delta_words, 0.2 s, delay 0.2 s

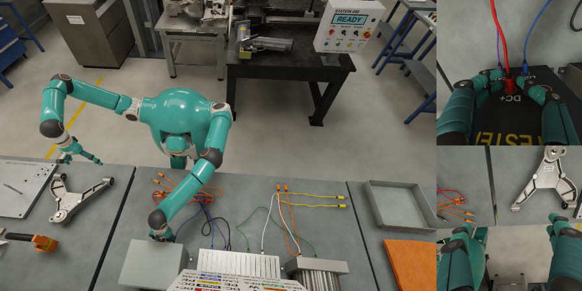R -624 827 523, -1 100 1, -100 -1 8, 126, tips 0 -75 146, 12 74 147, -12 74 147. L -249 1008 234, -12 99 -3, 96 11 -27, 24, tips 0 21 145, 12 -20 146, -12 -20 146. Base. Camera 1972, 0 80 60, 100 0 0

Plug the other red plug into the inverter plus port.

R right 0t500500500i500500500m500500500 L right 41 up 17 away 66 cw 15 tipright 1 open 1t500501501i500499500m500500500 B500500500
